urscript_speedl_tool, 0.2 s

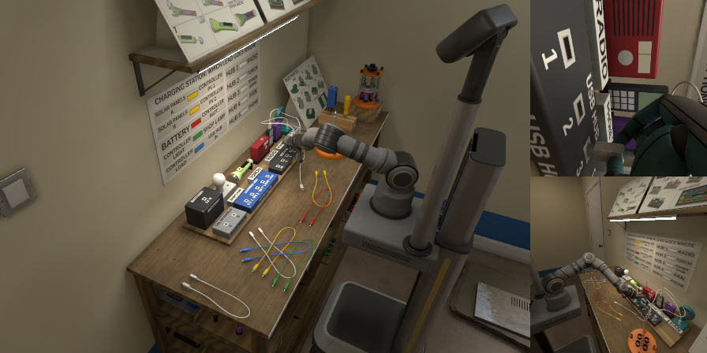R 123 936 1498, 23 72 66, -87 -16 47, 0, tips 12 29 91, 16 46 94, 5 38 52. Base. Camera 1002, 0 60 80, 100 0 0

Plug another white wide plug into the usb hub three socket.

speedl(in_tool([0.000, 0.000, 0.000, 0.00, 0.00, 0.00]), a=5)
rq_move(255)
set_thumb([0.003, 0.008, -0.008])
set_index([0.003, -0.007, -0.010])
set_middle([0.000, 0.000, 0.000])
set_base([0.000, 0.000, 0.00])
